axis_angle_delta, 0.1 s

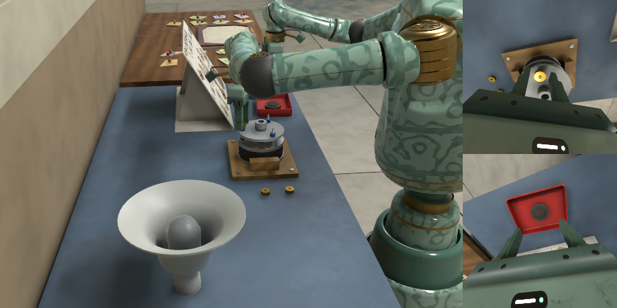R 536 -340 125, 0 0 -100, -35 94 0, 75. L 509 59 122, 0 0 -100, 2 -100 0, 38. Base. Camera 86 1215 688, 32 -82 -47, -93 -36 -1

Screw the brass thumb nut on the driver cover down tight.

right position: 0.0 0.0 0.0; rotation: -0.51 -0.81 -0.29 0.1
left position: 0.1 0.1 0.0; rotation: 0.00 0.02 1.00 31.0
base: 0.0 0.0 0.0
